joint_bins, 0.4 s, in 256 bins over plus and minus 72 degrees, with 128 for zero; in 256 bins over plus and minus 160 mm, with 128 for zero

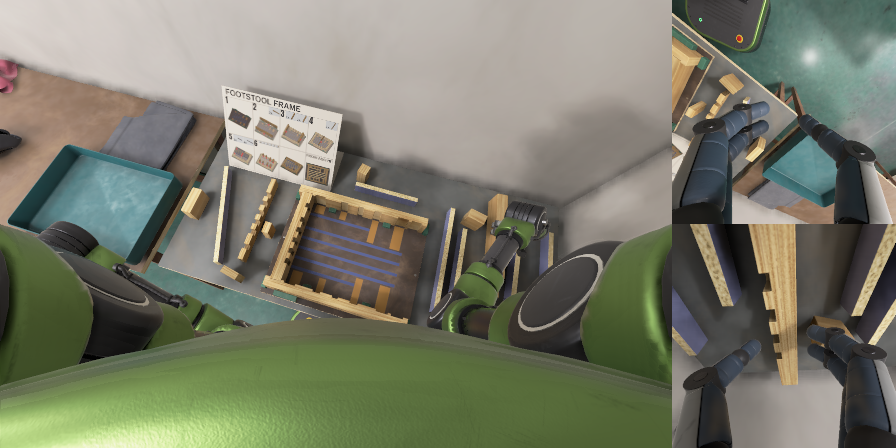R joints 42 1 85 -34 -59 -101, 402 -558 888, 24 -6 -97, 25 97 0, 51, tips 0 -35 146, 12 33 147, -12 34 147. L joints 58 -13 139 -30 -97 -141, 189 501 1114, 0 0 -100, -32 95 0, 33, tips 0 25 145, 12 -24 147, -12 -24 147. Torso joints 799. Base. Head 0 69. Camera 88 0 1778, 36 0 -93, 0 -100 0

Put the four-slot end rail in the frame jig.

128 131 113 123 138 137 84 128 132 128 128 124 128 128 124 128 128 128 128 128 128 128 66 128 128 128 128 128 128 128 128 128 128 128 128 128 128 128
